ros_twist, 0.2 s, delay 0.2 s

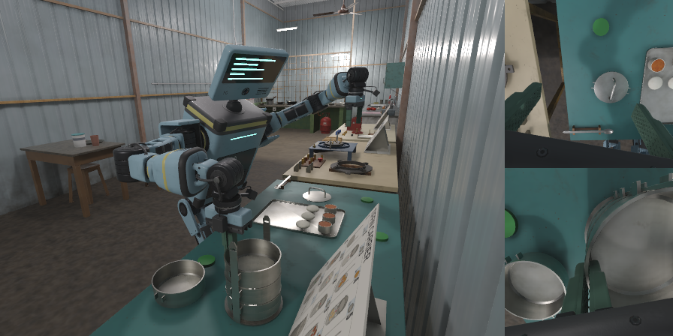R 527 -466 129, 0 0 -100, 99 17 0, 4. L 499 390 365, -1 0 -100, 0 -100 0, 110. Base. Camera 986 -897 534, -63 72 -28, 76 65 -3

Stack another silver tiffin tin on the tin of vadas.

right_twist: {linear: {x: 0.000, y: 0.000, z: 0.000}, angular: {x: 0.00, y: 0.00, z: 0.00}}
right_gripper: {position: 0.019}
left_twist: {linear: {x: 0.000, y: 0.000, z: 0.000}, angular: {x: 0.00, y: 0.00, z: 0.00}}
left_gripper: {position: 0.110}
cmd_vel: {linear: {x: 0.000, y: 0.000}, angular: {z: 0.00}}
